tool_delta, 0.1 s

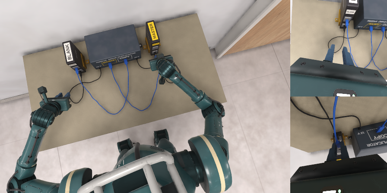R 61 940 360, -14 82 56, -97 1 -25, 13. L -390 867 148, -3 83 55, 100 0 5, 26. Base. Camera 1054, 0 99 16, 100 1 0

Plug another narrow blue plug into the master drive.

R489501514499500500488 L500500500
